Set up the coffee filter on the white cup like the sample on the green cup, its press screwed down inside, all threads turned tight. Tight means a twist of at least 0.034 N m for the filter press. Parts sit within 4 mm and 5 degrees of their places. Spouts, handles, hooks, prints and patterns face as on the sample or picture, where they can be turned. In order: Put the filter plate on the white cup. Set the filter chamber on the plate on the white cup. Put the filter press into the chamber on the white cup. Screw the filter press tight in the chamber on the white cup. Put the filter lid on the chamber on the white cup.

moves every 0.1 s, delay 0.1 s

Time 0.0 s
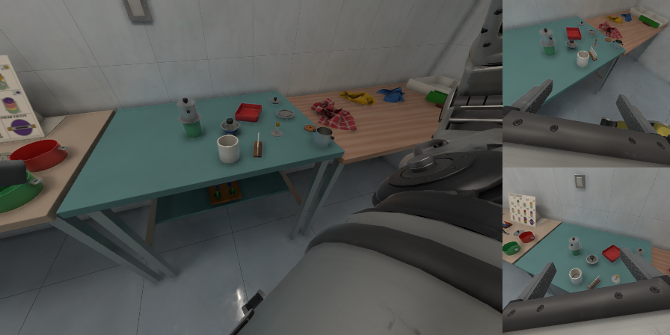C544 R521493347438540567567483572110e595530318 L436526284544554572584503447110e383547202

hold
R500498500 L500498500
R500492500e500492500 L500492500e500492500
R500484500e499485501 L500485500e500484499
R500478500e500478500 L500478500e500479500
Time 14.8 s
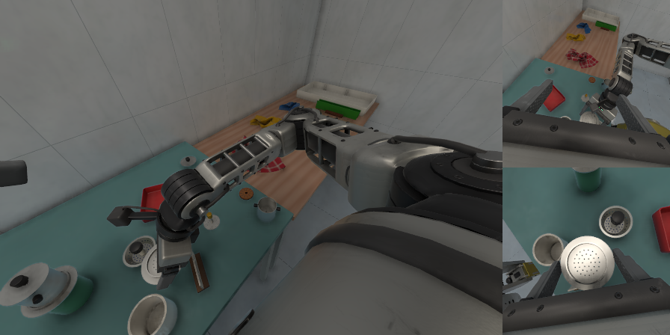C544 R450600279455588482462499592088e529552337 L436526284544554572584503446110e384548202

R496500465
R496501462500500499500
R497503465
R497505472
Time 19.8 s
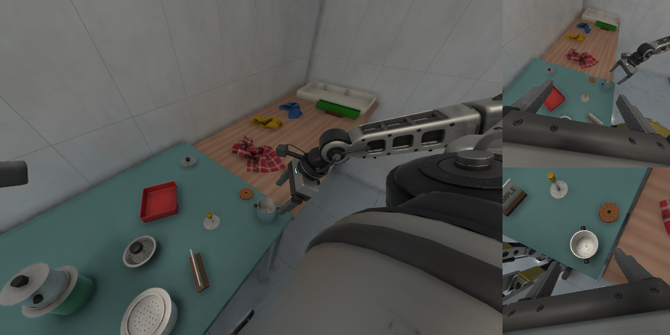C544 R520603324456590503507500600092e606523303 L436526284544554572584503446110e384548202

hold
hold
R494512500
R487524500
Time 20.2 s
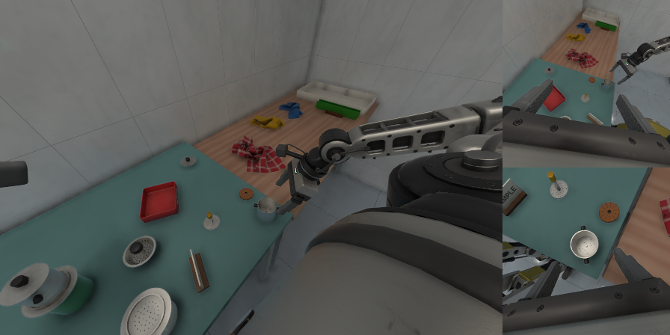C544 R520603324457590503507500600092e606524303 L436526284544554572584503446110e384548202

R484531501
R484532501500500499488
R486528501
R490522501
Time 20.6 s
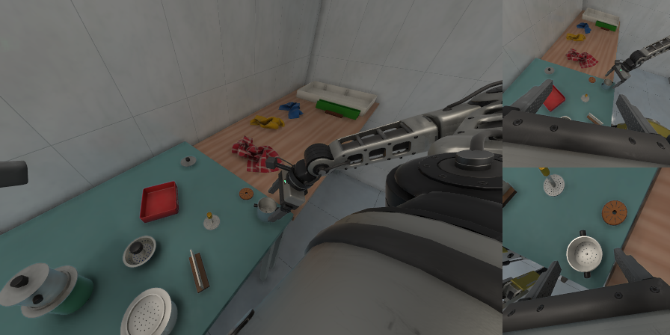C544 R513617324457590503507500600092e598532316 L436526284544554572584503447110e384548202

R494514501
R496508500
R498503500
hold
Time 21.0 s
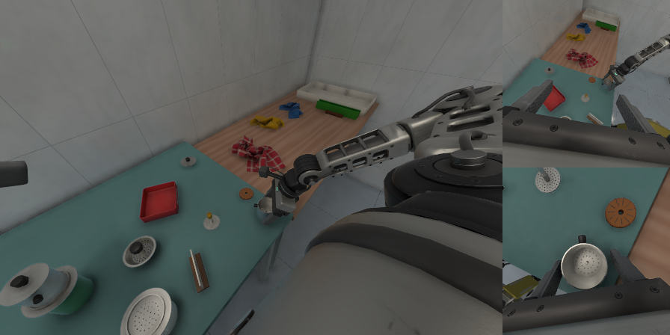C544 R510622325457590503507500600080e595534318 L436526284544554572584503447110e384548202

hold
R500500500500500501475
hold
hold
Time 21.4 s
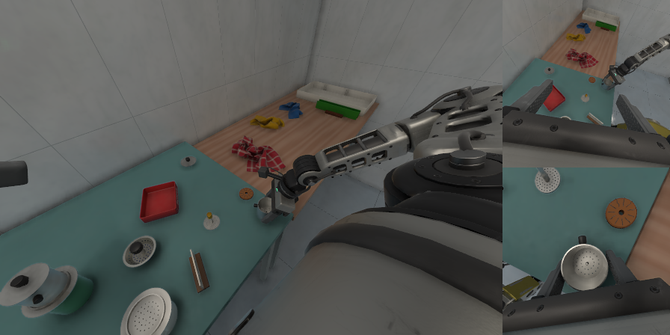C544 R510622325457590503507500600059e595534318 L436526284544554572584503447110e384548202

hold
R500500500500500500494
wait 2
R492488494500498500500
R482475487500496500500
R470472479500492500500
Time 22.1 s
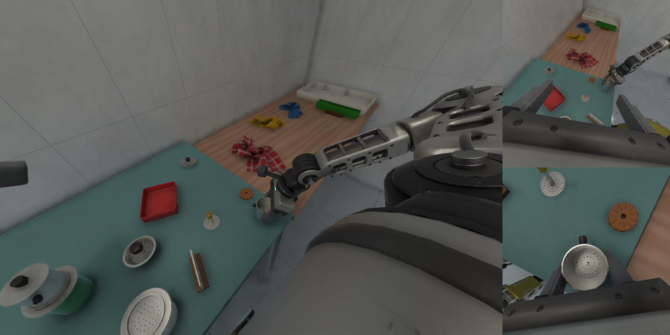C544 R506617322457590502504500600059e594534319 L436526284544554572584503447110e383548202

R461476474500489500500
R457480471500488500500
R456483469500488500500e456513530
R456486469500488500500e449513529
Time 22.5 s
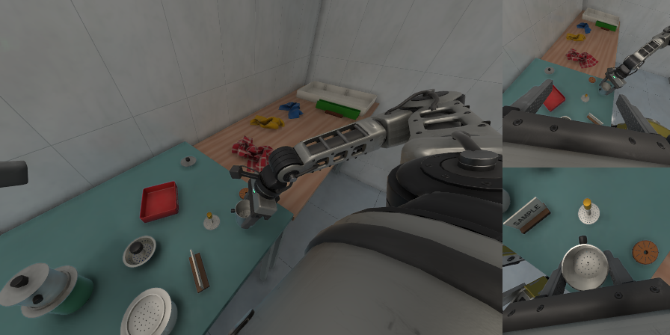C544 R489608310457590495487500599059e580540330 L436526284543554572584503447110e384548202

R455487469500488500500e446513526
R455487469499488500500e442511521
R456487470500488501500
R456487469500488501500
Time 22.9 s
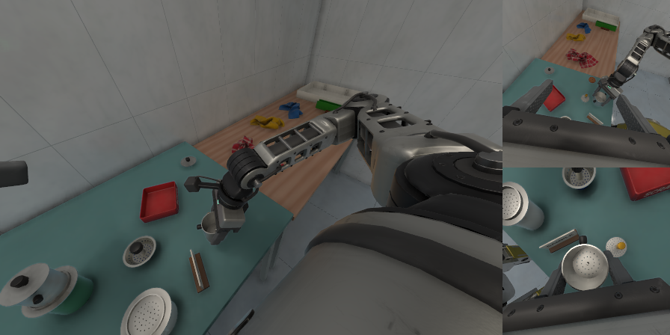C544 R472603298459590488471500596059e561544337 L436526284544554572584503447110e384548202

R456488469500488500500
R456488470500488500500
R459488471500489500500e444497496
R468490476500491501500e456495494
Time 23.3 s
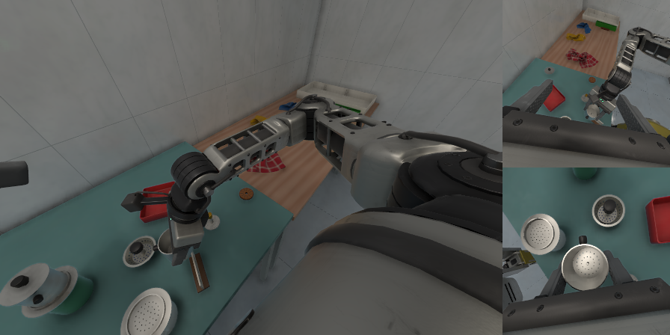C544 R451598283462591480453500588059e529546339 L436526284543554572584503447110e384548202

R477493483500493501500
R488496492
R496498498
hold
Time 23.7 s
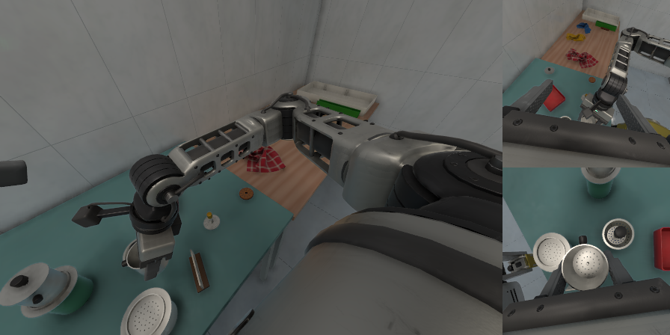C544 R445595279463590478448500585059e521545337 L436526284544554572584503447110e384548202

hold
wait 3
R501500488
R502500475
R504500466
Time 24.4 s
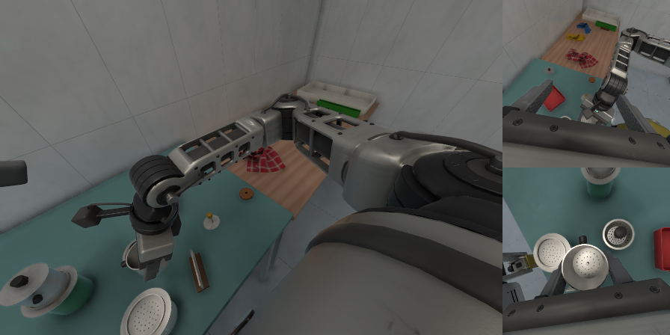C544 R445595275463590478448500585059e518546336 L436526284544554572584503447110e383548202

R504501463499500500500
R503503466
R503505473
R502508482
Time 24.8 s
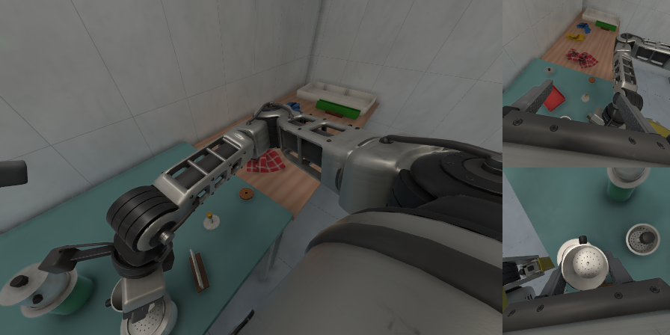C544 R447596262463590477448500585059e511548332 L436526284544554572584503447110e384548203

R501509490
R501509496
R500508499
R500507500
